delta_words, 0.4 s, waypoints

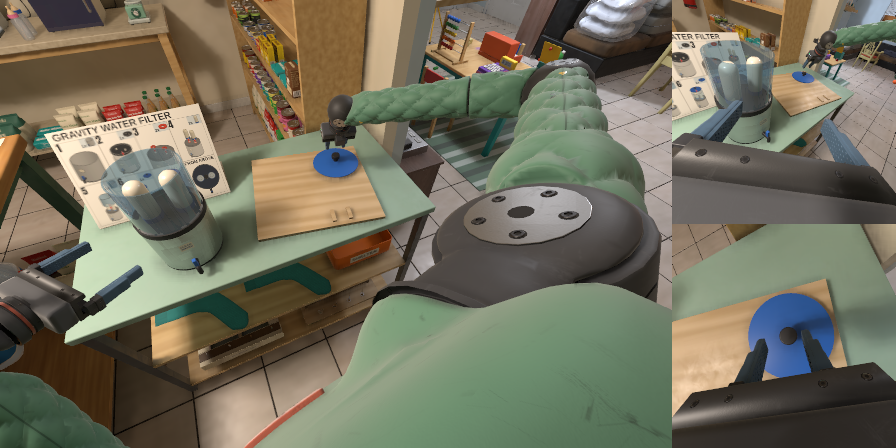R -2 623 874, -10 88 46, 98 0 21, 48. L -407 438 269, 34 29 89, 92 7 -38, 110. Base. Camera 733, 0 78 63, 100 0 0

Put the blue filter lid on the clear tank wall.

R right 2 down 14 away 2 tipaway 0 open 3 L left 1 tipaway 0 B500500500
